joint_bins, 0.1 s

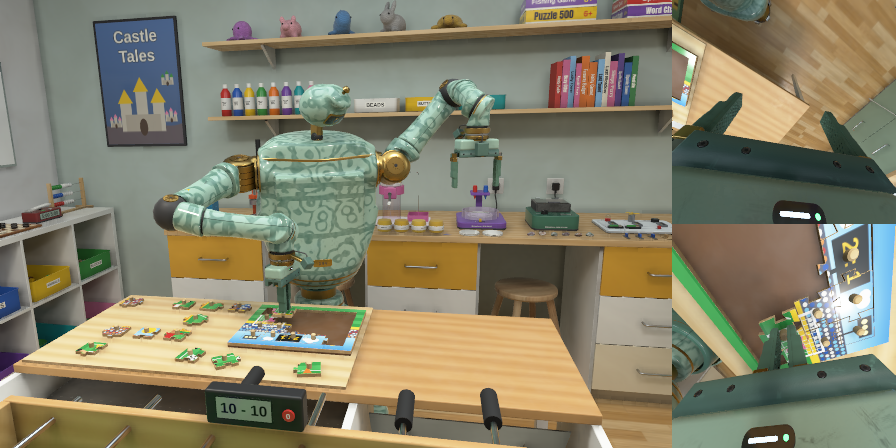R joints 88 39 -96 119 -137 98 -8, 414 -135 60, 0 0 -100, 87 -50 0, 11. L joints 25 138 -9 117 163 -91 39, 354 415 359, 0 0 -100, 0 100 0, 110. Torso joints 245. Base. Camera 1690 -174 555, -97 14 -21, 15 99 -2

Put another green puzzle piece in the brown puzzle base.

126 127 127 127 126 127 129 0 128 128 128 128 128 128 128 255 128 128 128 128
